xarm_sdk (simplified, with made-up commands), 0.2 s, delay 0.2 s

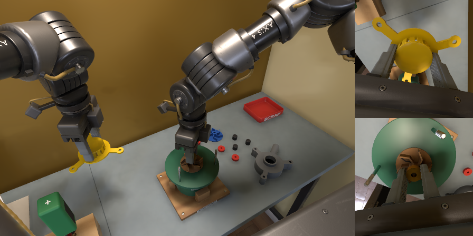R 438 45 948, 0 0 -100, 70 -72 0, 23. L 517 282 1020, 0 0 -100, 90 -44 0, 55. Camera 70 231 1432, 71 -29 -65, -41 -91 -4
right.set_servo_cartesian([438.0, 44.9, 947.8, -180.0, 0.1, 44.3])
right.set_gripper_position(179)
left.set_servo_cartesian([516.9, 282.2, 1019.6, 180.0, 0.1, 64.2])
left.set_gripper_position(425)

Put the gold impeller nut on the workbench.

right.set_servo_cartesian([437.7, 45.2, 948.9, -180.0, 0.1, 102.0])
right.set_gripper_position(0)
left.set_servo_cartesian([516.2, 282.2, 1019.9, 180.0, 0.1, 64.2])
left.set_gripper_position(350)
